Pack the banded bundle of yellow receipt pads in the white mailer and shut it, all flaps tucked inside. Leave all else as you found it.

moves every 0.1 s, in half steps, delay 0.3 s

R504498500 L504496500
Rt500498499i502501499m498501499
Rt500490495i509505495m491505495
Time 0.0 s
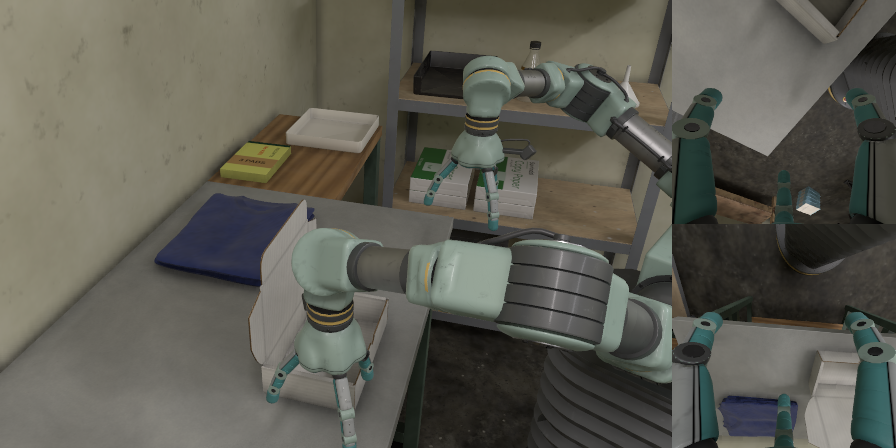C530 R564646523500600500433500425142t500418647i571541647m429541647e623602559 L497666412500600500566500575142t500582647i571459647m429459647e549587369

Rt500481488i518510489m482510489
Rt500476483i522512484m478512484 L502498501
Rt500482485i517510486m483510486
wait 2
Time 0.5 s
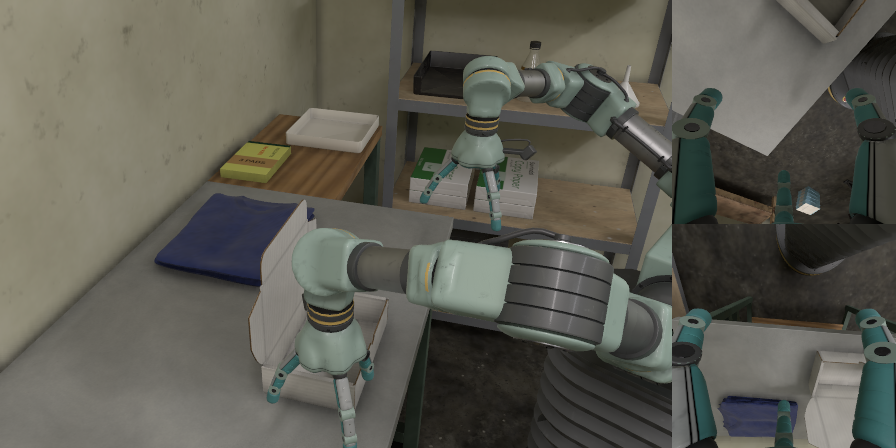C530 R564646523500600500433500425142t500401636i586549638m414549638e623602559 L497666412500600500566500575142t500582647i571459647m429459647e549587369

hold
R504498501t500501501 L504496501t500499500i499501500m501501500
R511500511500502500500t500505504i495497503m505497503 L505490508501494498500t500491500i492505500m508505500
R520502525501506498500 L507484520501484496500t500488500i490506500m510506500
R539508549501512498500t500505504i495497503m505497503 L510470540502470494500t500489500i490506500m510506500
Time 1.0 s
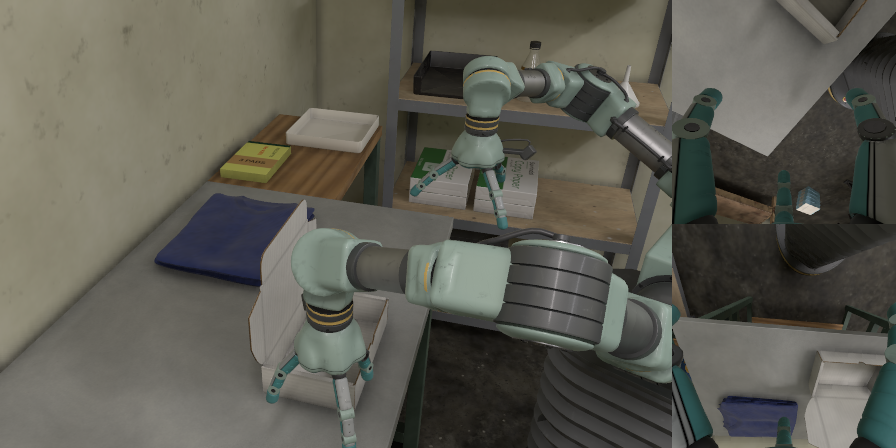C530 R564646523500600500433500425142t500392627i595555629m405555629e623602559 L496666413500600500566500575142t500582647i571459647m429459647e549587369

R557512574500518496500t500503502i496498503m504498503 L514458563505454491500t500492500i491505500m509505500
R577518596500524494500t500510506i488493508m512493508 L519446584507440488500t500494500i491505500m509505500
R589522614501528492500t500501501i500500501m500500501 L521438600508428484500t500495500i496502500m504502500
R596526623502532490500i502501498m498501498 L523432607507422481500t500495500i496502500m504502500e480476567
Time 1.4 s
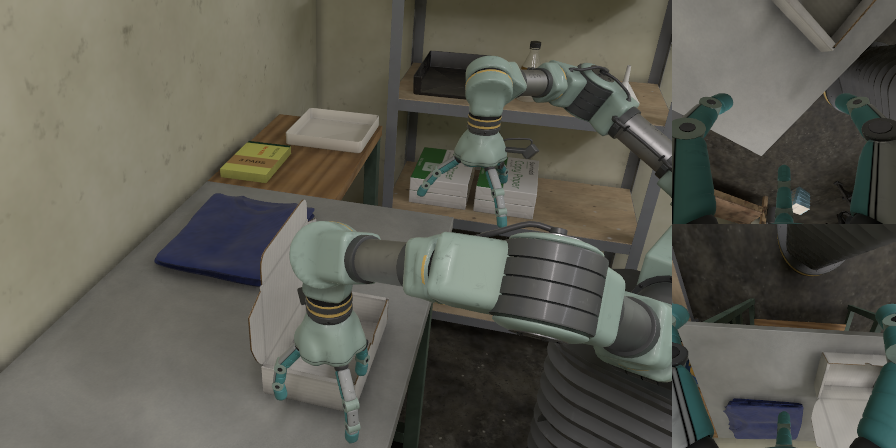C530 R568647529501600500430501429142t500397632i588551633m412551633e628602563 L497663417503600501556498583121t500569647i559466647m441466647e548585372

R599526626502532490500 L523430612506420479500t500501500i495503500m505503500e477484564
R601526627502532490500 L523430612506420479500t500489501i479512499m521512499e472496560
R601524627504532491500 L523430612505420476500t500498500i499501500m501501500e471502559
R601526627504532491500 L522430609503420475500t500495500i496502500m504502500e465510557
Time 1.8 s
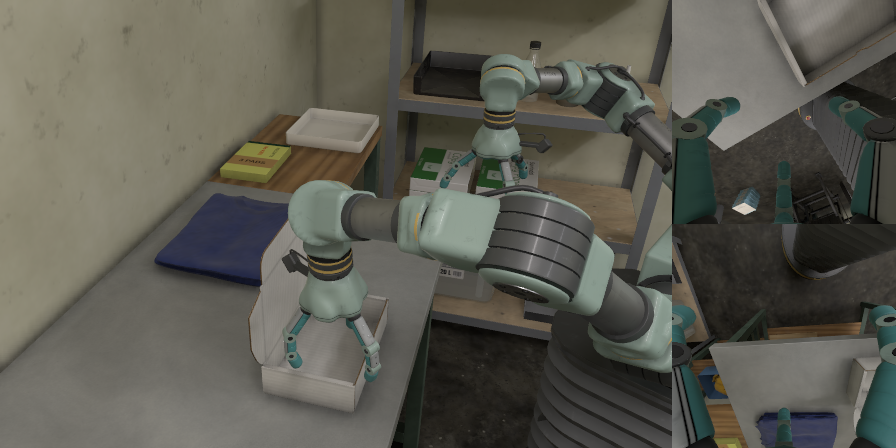C530 R582651547506600500420505441142t500399633i587550635m413550635e643605573 L501653434510599507519491598108t500563647i553469647m447469647e546580382

R601526627504532491500 L524430610502420473500t500502499i510494500m490494500e462514558
R600526629504532491500 L523430612498420471500e465512564
R600526629504532491500 L523430612496420471500e464514570
R598526628506532490500 L523430612495420468500e464516576
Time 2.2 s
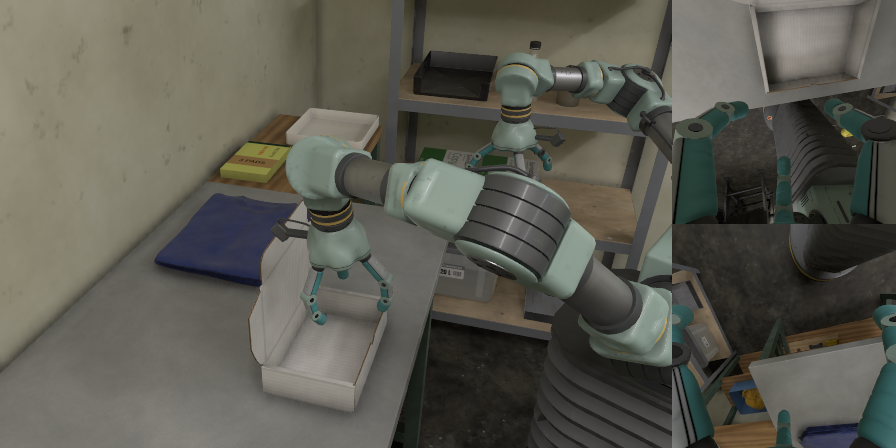C530 R598655567511599500411509456142t500398633i587550634m413550634e660608580 L504643451518597515475490596095t500559647i547473647m453473647e542581390

R601526627506532490500 L522432609495422468500e466518577
R599526626506532490500 L521436600495428468500e473514575
R599524626506532490500 L517444588494438472500e478514573
R599526626506532490500 L515456568496452477500e484512558
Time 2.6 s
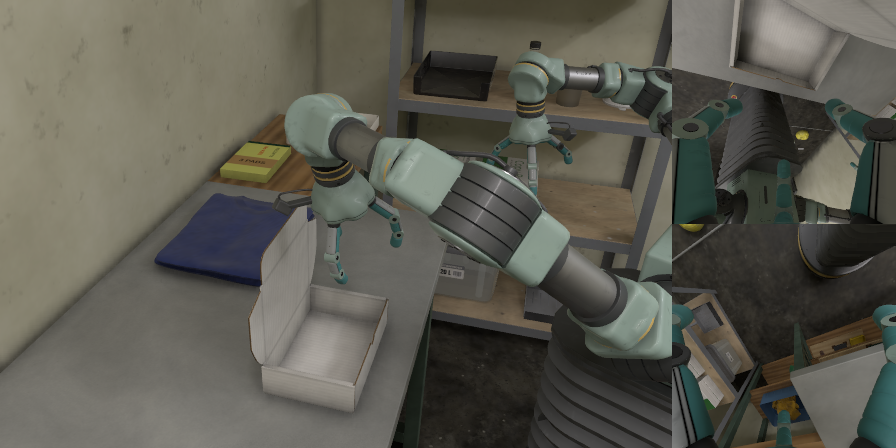C530 R613660587516599499405515472142t500398633i587550634m413550634e674610583 L508632469526594522436499577104t500560647i552470647m448470647e537583401

R598526624508530490500 L512468547498464484500e486512542
R593524615508528490500 L507480526
R581520602507524492500
R564514578507520494500
